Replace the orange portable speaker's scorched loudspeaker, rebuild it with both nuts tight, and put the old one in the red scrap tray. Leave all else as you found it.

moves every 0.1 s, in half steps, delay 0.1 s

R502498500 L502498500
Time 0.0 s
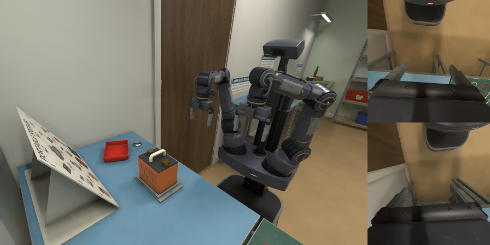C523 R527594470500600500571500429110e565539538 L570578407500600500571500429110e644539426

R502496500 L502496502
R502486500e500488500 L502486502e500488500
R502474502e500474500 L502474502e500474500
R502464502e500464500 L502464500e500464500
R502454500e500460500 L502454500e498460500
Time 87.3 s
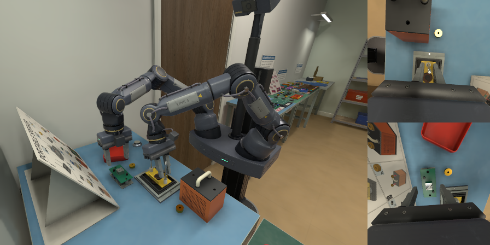C523 R441602389500600500571500571059e468534462 L488610376523595478429501429021e547522395

R505414538 L502528500500500500489
R509446556 L502514502
R509476566
R507494556
R505498536
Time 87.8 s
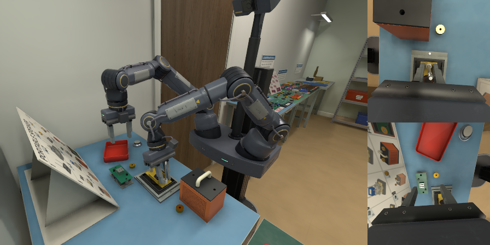C523 R442587402500600500571500571059e470522476 L488615376523595477429501429014e545525394

R504500516
R504498504
hold
hold
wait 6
L502484500
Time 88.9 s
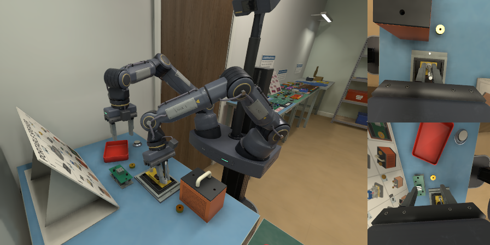C523 R442587404500600500571500571059e471521477 L488615376523595478429501429013e545525394

L502468500
R504498500 L502448500
L502434500
L502426500
R502498500 L504424502
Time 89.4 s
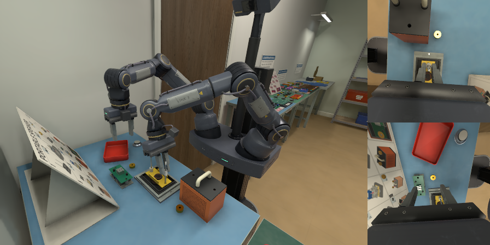C523 R442587404500600500571500571059e471521477 L488601376523595478429501429013e548520396

L502422500
L502426494
L503440466
L503458434
L503480408498500500500
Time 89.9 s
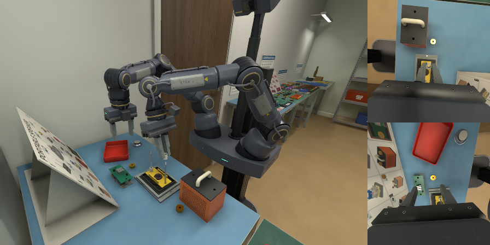C523 R442587404500600500571500571059e471521477 L488583368523595478429501429013e551518395

R504498498500500500463 L504494396
R518500494504500504500 L504502394
R536502487508500508500 L504512400
R556504477512500512500 L503544422
R574506469516500516500 L503576446
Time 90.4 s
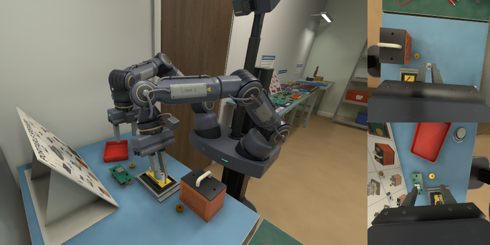C523 R447587402496600504571500571052e472520475 L488585344523595477429500429013e548526387

R583508467518500518500 L502594476
R583506467518500518500 L502602494
R572504471516500516500 L502600502
R560504477514500512500e525512448 L502592502
R542504485510502508500 L502568502
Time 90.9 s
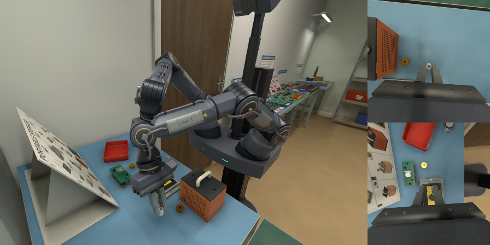C523 R469589393480596520571500571022e483519458 L488614338523594477429500429013e544537381

R528502490506500506500 L500548504
R514500496 L500530502
L502520502500500502511
hold
hold
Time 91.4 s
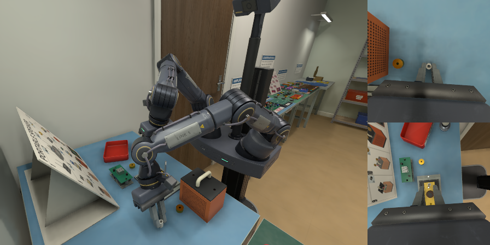C523 R473590391477595523571500571022e485520455 L488622339523595477429500429023e543540380

L500498502
hold
hold
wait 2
R502520500 L502480502
R502544500 L502458500
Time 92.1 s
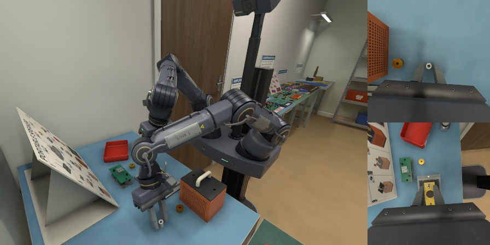C523 R473590391477595523571500571022e485520455 L488622339523595477429500429024e543540380

R502570500 L502434500
R502582500 L502416502e512478500
R502576502 L502404502
R500560502 L504406500
R502542502 L512410504502500500500
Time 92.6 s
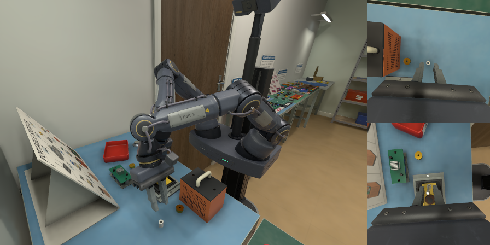C523 R473611391477595523571500571022e481527450 L488599338522595477429499429024e547532381

R502528500500500500489 L520420510504500502500
R502512500 L526446512512500512500
L530474516520500520500
R502498500 L538490519524500522500
L540496523524500522500
